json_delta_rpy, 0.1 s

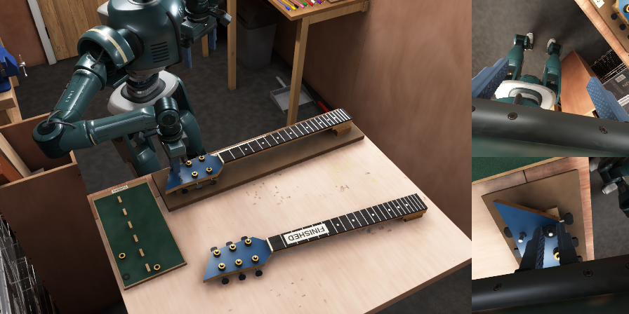R 371 -312 1036, 1 0 -100, -86 51 -1, 18. L 284 -52 1245, 0 0 -100, 0 -100 0, 110. Base. Camera 1033 -986 2036, -38 58 -72, 83 56 0

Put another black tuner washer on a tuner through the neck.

{"right": {"position": {"x": 0.1, "y": -0.1, "z": -2.1}, "grip": 0.09}}
